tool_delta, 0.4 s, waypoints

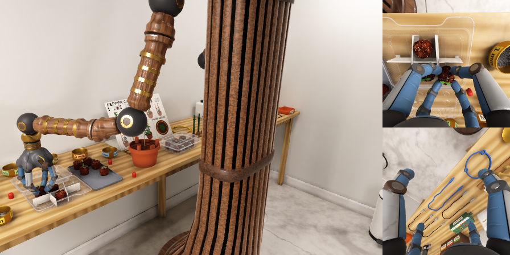R 461 445 1986, 0 100 1, -68 -1 73, 195, tips 0 -110 179, 109 0 179, 0 109 179, -109 0 179. L -613 646 1049, 0 100 1, 2 1 -100, 38, tips 0 28 179, 29 0 179, 0 -30 179, -30 0 179. Base. Camera 702, 1 33 94, 100 -3 0

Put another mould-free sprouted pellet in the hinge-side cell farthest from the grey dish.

R500500500500500500500m500500500 L496505501500500500485t500496499i495500498m499508497r506500497 B500500500
